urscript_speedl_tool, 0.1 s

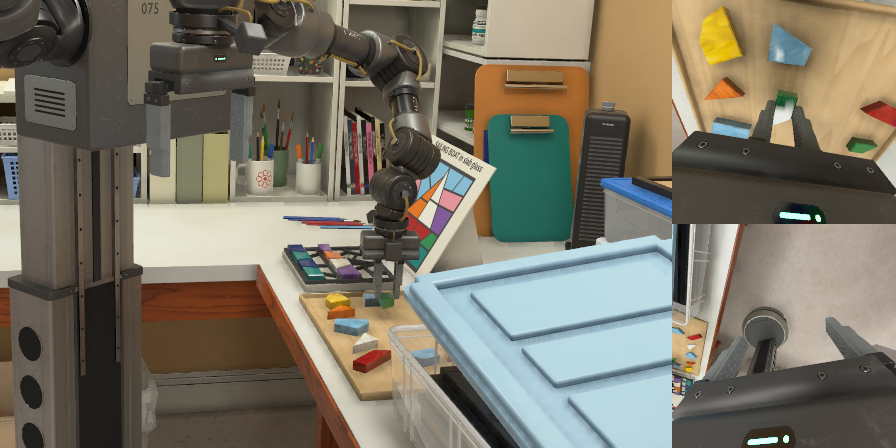R -134 205 1039, 0 100 0, -59 0 -81, 110. L 130 617 1846, 1 100 0, 99 -1 12, 25. Base. Camera 673, 1 25 97, 100 -5 0

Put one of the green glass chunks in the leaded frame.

speedl(in_tool([0.000, 0.000, 0.000, 0.00, 0.00, 0.00]), a=5) # right
rq_move(0) # right
speedl(in_tool([0.142, -0.042, -0.053, 0.00, 0.00, -0.04]), a=5) # left
rq_move(254) # left
set_base([0.000, 0.000, 0.00])
